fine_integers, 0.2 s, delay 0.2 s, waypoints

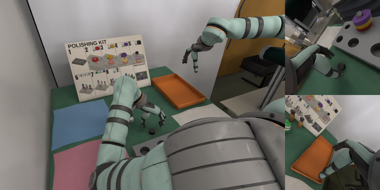R 576 -62 210, 0 0 -100, 100 0 0, 81, tips 13 -10 103, 18 89 104, 3 90 105. L 426 169 53, 0 0 -100, 18 98 0, 55, tips 13 -5 105, 18 -73 106, 3 -73 105. Base. Camera -11 349 532, 78 -25 -58, -30 -95 0
57639,-6157,21010,-22201,-22210,34,8060,1259,-1032,10331,1784,8896,10429,338,8961,10529,42646,16878,5277,2763,31284,55,5481,1291,-541,10460,1810,-7313,10562,315,-7251,10517,0,0,0

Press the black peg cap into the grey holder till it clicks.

57634,-6159,20996,-22204,-22212,18,8060,1258,-1031,10331,1784,8896,10429,337,8961,10529,42810,17000,2022,2869,31244,18,3985,1296,-1293,10460,1807,-6592,10563,318,-6453,10522,0,0,0
